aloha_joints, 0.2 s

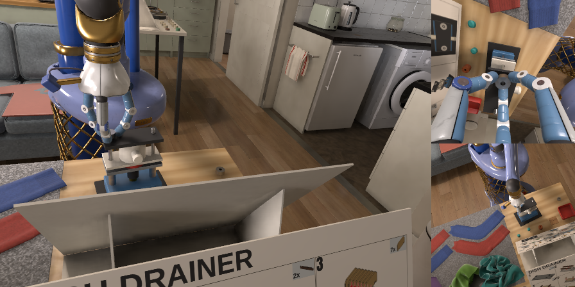R joints -10 26 -43 102 20 60 172, 468 -175 970, 0 0 -100, -84 54 0, 20, tips 0 -18 146, 15 10 147, -16 9 147. Torso joints 503. Base. Camera 980 -381 1285, -61 61 -52, 65 75 12
[-0.182, 0.453, -0.753, 1.783, 0.355, 1.048, 3.009, 0.14, 0.000, -0.018, 0.146, 0.015, 0.010, 0.147, -0.016, 0.009, 0.147, 0.503, 0.000, 0.000, 0.000]

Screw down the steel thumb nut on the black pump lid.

[-0.201, 0.458, -0.779, 1.780, 0.367, 1.057, 2.991, 0.04, 0.000, -0.013, 0.144, 0.008, 0.006, 0.144, -0.009, 0.004, 0.144, 0.503, 0.000, 0.000, 0.000]
